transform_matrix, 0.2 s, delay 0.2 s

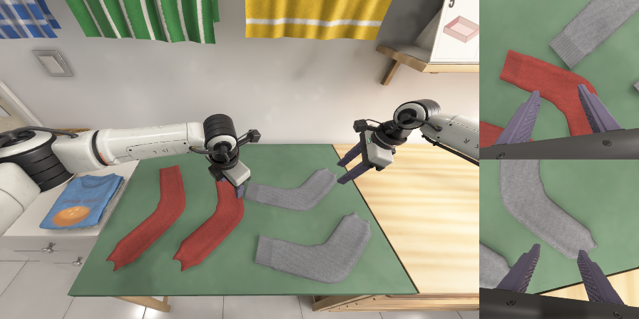R 549 -355 884, 18 16 -97, 94 -32 12, 64. L 490 26 883, 24 -5 -97, -73 -67 -14, 64. Base. Head 0 45. Camera 152 0 1341, 71 0 -71, 0 -100 0
right matrix: 0.292 0.939 0.182 0.549 0.932 -0.322 0.165 -0.355 0.213 0.122 -0.969 0.884; gripper: 0.064
left matrix: 0.641 -0.730 0.235 0.490 -0.743 -0.668 -0.048 0.026 0.192 -0.144 -0.971 0.883; gripper: 0.064
base: 0.000 0.000 0.000
head: -0.001 0.783

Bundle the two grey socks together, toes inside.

right matrix: 0.469 0.860 0.204 0.572 0.846 -0.503 0.177 -0.356 0.254 0.090 -0.963 0.866; gripper: 0.058
left matrix: 0.788 -0.558 0.259 0.507 -0.565 -0.823 -0.054 -0.008 0.244 -0.104 -0.964 0.865; gripper: 0.058
head: -0.003 0.781
